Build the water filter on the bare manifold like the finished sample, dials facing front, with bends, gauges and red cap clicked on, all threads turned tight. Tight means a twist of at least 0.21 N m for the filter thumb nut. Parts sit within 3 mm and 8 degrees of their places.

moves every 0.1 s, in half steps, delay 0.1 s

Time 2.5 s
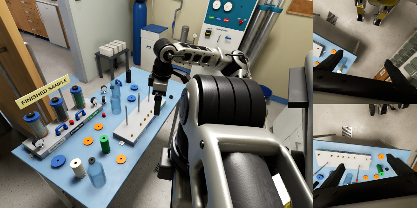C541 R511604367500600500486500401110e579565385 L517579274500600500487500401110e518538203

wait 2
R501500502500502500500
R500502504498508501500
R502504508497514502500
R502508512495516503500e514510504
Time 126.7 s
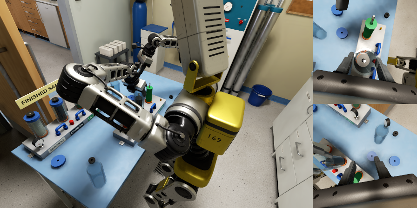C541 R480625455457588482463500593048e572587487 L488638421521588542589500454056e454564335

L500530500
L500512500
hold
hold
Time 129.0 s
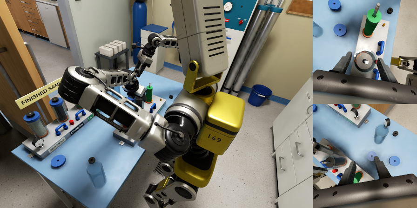C541 R480625455457588482463500593048e572587487 L488641421521588542589500454066e453564334

L485444453
L476456424
L469470407e495494395
L468480401e501504390
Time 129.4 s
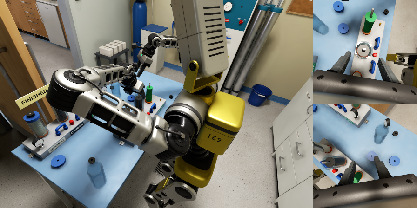C541 R480625455457588482463500593048e572587487 L484630409521588542589501454071e452561316

L469490398e505516385
L468496397e513528383
L468498397e520536384
L468502397e530544385
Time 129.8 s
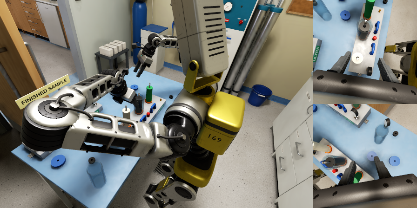C541 R480626455457588482463500593048e572587487 L476627386521588543589501454071e454567290

L465506396e539552389
L465508396e547562396
L467510395e557566404
L468514397e563570415
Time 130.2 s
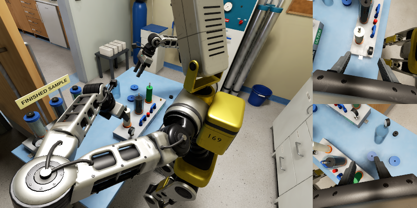C541 R480625455457588482463500593048e572587487 L469628364521588543589501454071e465580266

L466518398e568570425
L466522398
L467526399
L465532400
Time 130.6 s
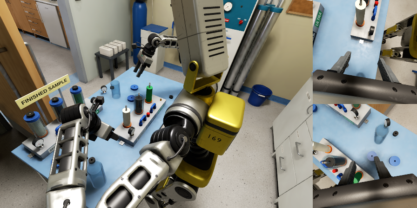C541 R480625455457588482463500593048e572587487 L462632342521588543589501454071e480596251

L466542407
L473548419
L482548448
L492540477
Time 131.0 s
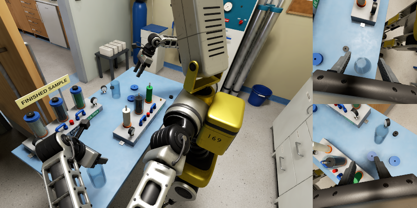C541 R480625455457588482463500593048e572587487 L455641323521588543589501454071e491605246

L496522493
hold
hold
L500500500
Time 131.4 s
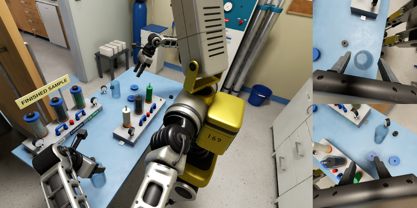C541 R480625455457588482463500593048e572587487 L455645321521588542589500454071e492605246

L500502500
L500514500
L501528502
L500538500
L500540500500500500495
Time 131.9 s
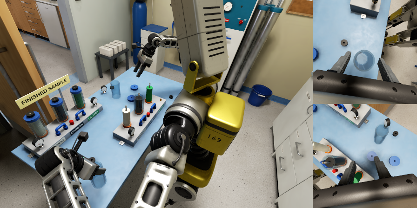C541 R480625455457588482463500593048e572587487 L455650322521588542589500454071e492605246

L500534500
L500524500
L500512500
hold
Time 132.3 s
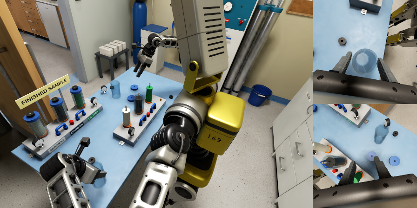C541 R480625455457588482463500593048e572587487 L455656322521588542589500454066e492604246

hold
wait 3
L500500500500500500484
hold
hold
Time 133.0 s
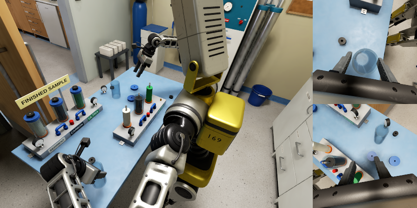C541 R480625455457588482463500593048e572587487 L455656322521588542589500454057e492604246

hold
L500492500
L500478500
L503458514
L511440535
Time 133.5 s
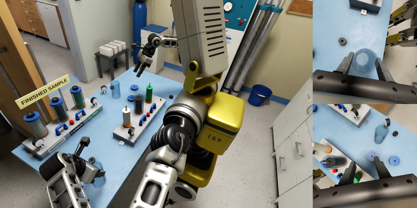C541 R480625455457588482463500593048e572587487 L455652322521588542589500454057e491604246

L515430556
L518428570
L520430578
L520434581
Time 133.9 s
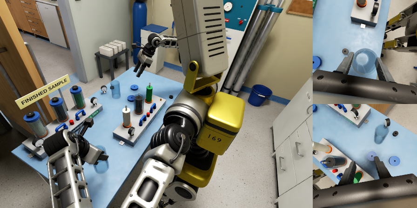C541 R480625455457588482463500593048e572587487 L458637335521589541589500454057e480596251

L521436582
L522436584e441430551
L522438584
L522440584
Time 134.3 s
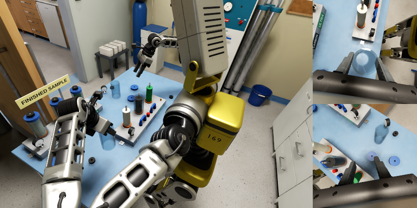C541 R480625455457588482463500593048e572587487 L463623353521589541589500454057e467581263

L523444586
L522446589
L523450590e471434585
L524454592e480436587
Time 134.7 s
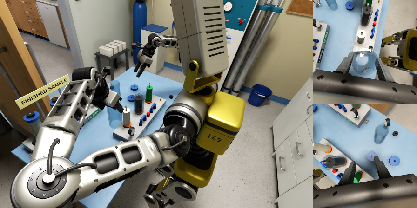C541 R480625455457588482463500593048e572587487 L469611372521588541589500454057e459567280

L523464590
L522478584
L516504562
L508532535
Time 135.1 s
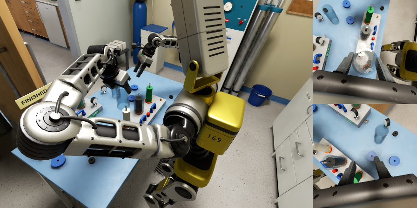C541 R480625455457588482463500593048e572587487 L474605391521588541589500454057e456558298

L502558512
L499574503e489518509
L500582500e488520507
L500582500e485522510
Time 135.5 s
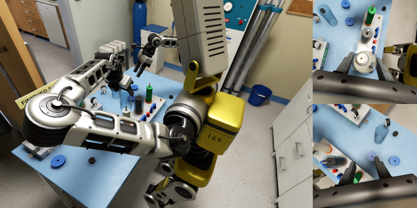C541 R480625455457588482463500593048e572587487 L474618395521588542589500454057e453562301

L499582498e484524513
L499582498e485526515
L501572497e487524514
L499554498e491518512
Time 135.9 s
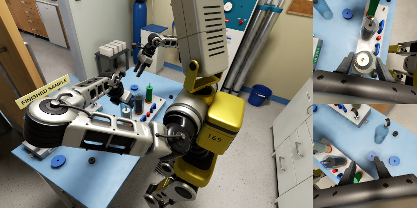C541 R480626455457588482463500593048e572587487 L474637394521588542589500454057e450568304

L500532500
L500512500
hold
hold
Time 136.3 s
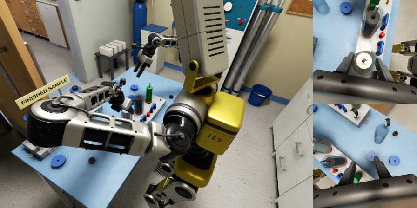C541 R480625455457588482463500593048e572587487 L474643394521588542589500454057e449569305

L500500500
L500506500
L500510500
L500510500
L500510500
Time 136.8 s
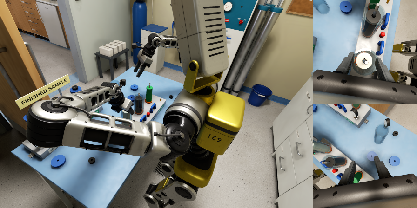C541 R480625455457588482463500593048e572587487 L474644394521588542589500454057e449570305

L500510500
L500508500
hold
hold
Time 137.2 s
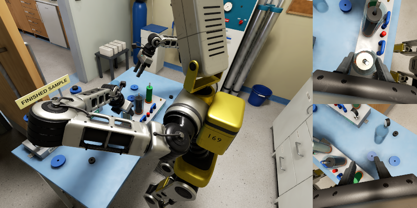C541 R480625455457588482463500593048e572587487 L474646394521588542589501454057e449570306

L500502500499500498510
hold
L500500500500500500500
hold
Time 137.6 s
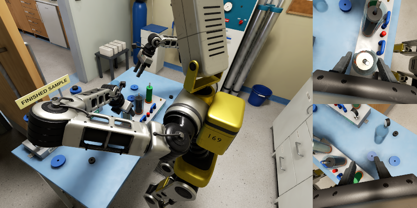C541 R480625455457588482463500593048e572587487 L474646394522588542589500454067e449570306

hold
hold
R501500513500494500500 L500484500
R501500531500488500500 L500468500
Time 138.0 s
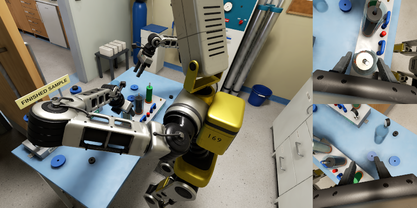C541 R480625456457588481461500592048e572587487 L474645394522588542589500454067e449570306

R503500558500478500500 L497456504500498500500
R504500580500468500500 L495452512500496500505
R503500592500464500500 L485458538502492499500
R504500594501462502500 L473472567505486497500e501484547
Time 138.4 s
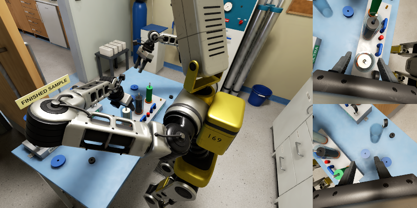C541 R481625472462588472442501582048e573589487 L473635398520588543590500457072e450567306

R504502594503462501500 L465484586505484497500e498492565
R503500588502464499500 L460492593506482499500e497502573
R502500565500474500500 L458498597506480499500e499508576
R502500540500484500500 L459500599508480498500e503512579
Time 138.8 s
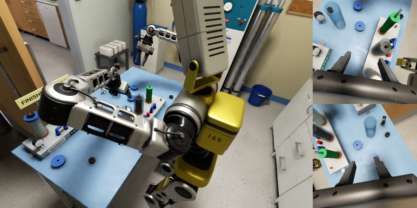C541 R482625490470588464424501565048e566589487 L465633418516586549595500470072e450567322

R502500520503492501500 L459504599508480498500
R501500506 L458508597506480499500
L458510597507480501500
L458514597507480501500
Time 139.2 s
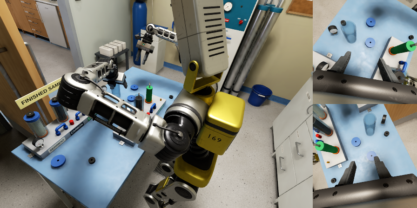C541 R482625493471588463421500562048e565589487 L456634440509583555599500484072e452571339

L458518597507480501500
L458522594507480501500
L462528588507482501500
L465532577507484501500
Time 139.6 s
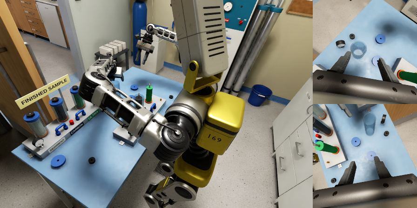C541 R482625493471588464421500562048e565589487 L448639460502581559600499498072e458582358

L477534549505488502500
L488530523504492503500
L492516507
hold
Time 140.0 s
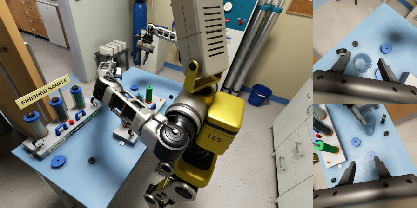C541 R482625493471588464421500562048e565589487 L445644467497579561600500505072e463589365

hold
hold
L501514497
L501528497
L499538498
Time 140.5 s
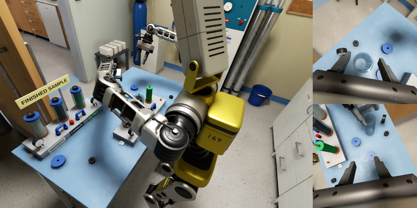C541 R482625493471588464421500562048e565589487 L445647467497579562600500505072e462590364

L499542498500500500495
L500536500
L500524500
L500512500
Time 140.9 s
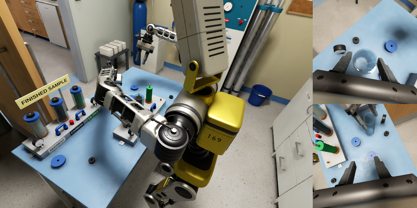C541 R482625493471588464421500562048e565589487 L444655467497579562600500505067e463594365

hold
hold
hold
L502500499500500500484
hold
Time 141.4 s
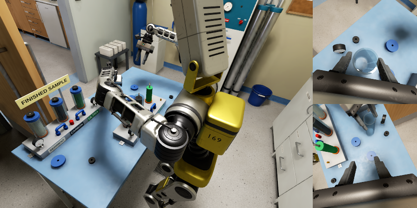C541 R482625493471588464421500562048e565589487 L445655467497579562600500505067e463595365

hold
hold
L500490500
L500476500500500500493
L511452499500504500504
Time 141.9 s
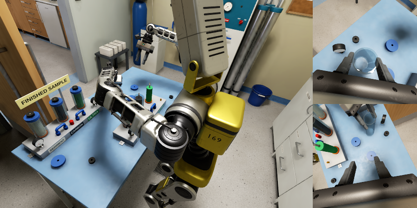C541 R482625493471588464421500562048e565589487 L445654467497579561600500505057e462593365

L527426492500508500500
L542412486500512500500
L557414482500514500500e495426475
L567420481500514500500e502426474
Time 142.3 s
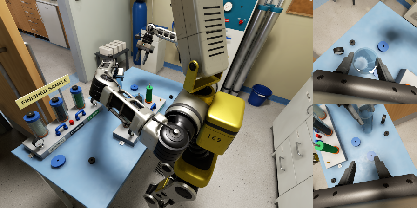C541 R482625493471588463421500562048e565589487 L452638465501579562600500498057e460580360

L572424478500512500500e502434471
L576426476499512498500
L576428476499514498500
L580432476500514500500
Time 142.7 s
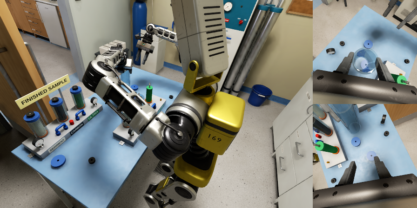C541 R482625493471588463421500562048e565589487 L468621459507579561599500488057e462566354

L584436474500512500500
L587442472500514500500
L587448472500514500500
L584460474500512500500
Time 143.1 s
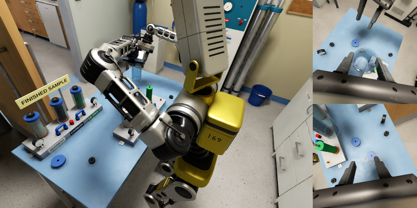C541 R482625493471588463421500562048e565589487 L486608453513579560598500478057e465556349

L579478477499510498500
L559508483499508498500
L534538490502506499500e506496503
L511560496502504499500
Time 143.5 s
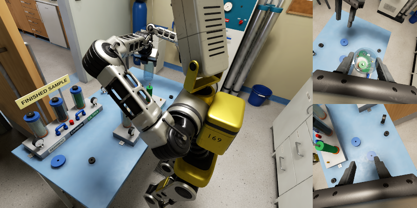C541 R482625493471588464421500562048e565589487 L501606449517579559596500472057e468552349

L502574499500502500500
L499582498
L502584499
L500582500
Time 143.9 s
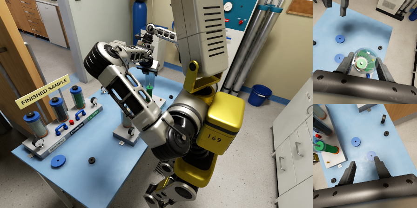C541 R482625493471588464421500562048e565589487 L502623448518579559595500470057e468556353

L500582500
L499570498
L499552498
L500530500
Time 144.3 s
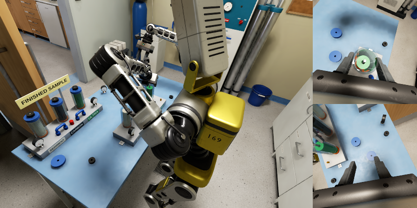C541 R482625493471588464421500562048e565589487 L502639448518579559595500470057e469559358

L500512500
hold
hold
L500500500
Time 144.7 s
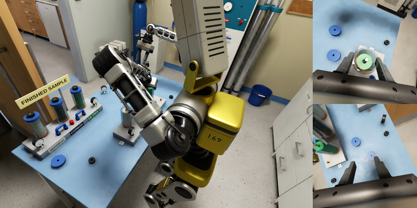C541 R482625493471588464421500562048e565589487 L502642448518579559595500470057e470560359

L499504498
L499508498
L500510500
L500510500
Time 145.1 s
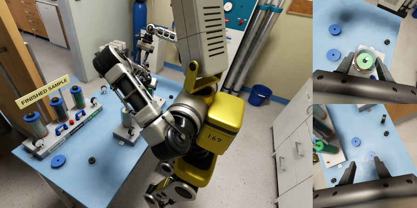C541 R482625493471588464421500562048e565589487 L502644448518579559595500470057e470560360

L498510501
L500510500
L500506500
hold
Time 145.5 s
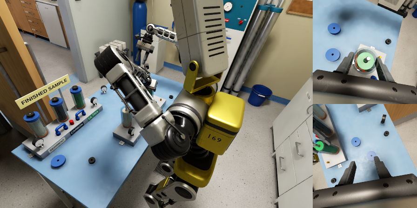C541 R482625493471588464421500562048e565589487 L502646448518579559595500470057e471560361

hold
L500502500500500500510
hold
hold
hold
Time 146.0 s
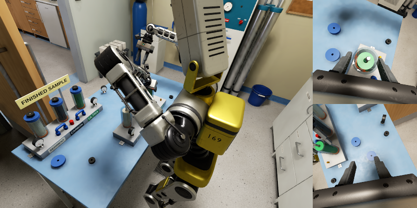C541 R482625493471588464421500562048e565589487 L502646448518579559595500470067e471560361

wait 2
R486506496498502501488 L500484500
R469514490498506501500 L499466498
R447526479497510502500 L495448496498498501500
R427534472495514503500 L491438489498496501500
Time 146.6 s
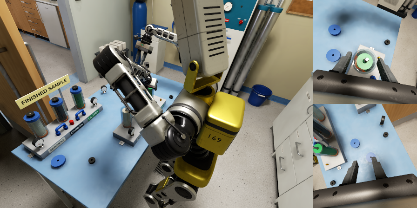C541 R477627491469588464423500564036e560590487 L501641448518579559596500471067e469559358

R415538467496516505500 L474442469497492499500
R411536467496518505500 L455454447496488500500
R410536465496518505500 L441468432496488500500
R410538465497518506500e438510479 L438480425496486500500e481472421
